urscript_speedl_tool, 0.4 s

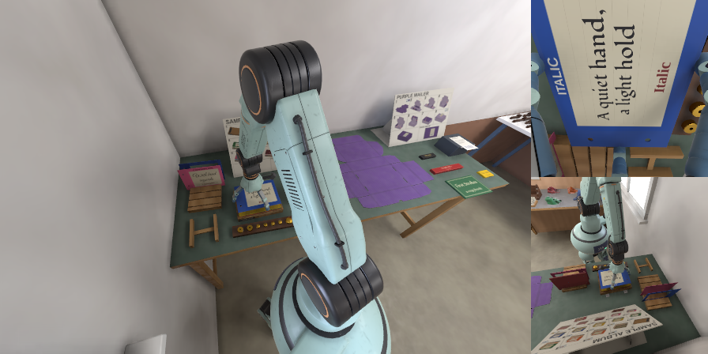R -54 667 454, 1 100 1, -27 2 -96, 142, tips 0 -89 142, 77 44 142, -76 44 143. Base. Head -43 50. Camera 731, 0 76 65, 100 0 0

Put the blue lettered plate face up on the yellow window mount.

speedl(in_tool([0.000, 0.001, 0.022, 0.00, 0.00, 0.00]), a=5)
rq_move(0)
set_thumb([0.000, 0.000, 0.000])
set_index([0.000, 0.000, 0.000])
set_middle([0.000, 0.000, 0.000])
set_base([0.000, 0.000, 0.000])
set_head([0.00, 0.00])
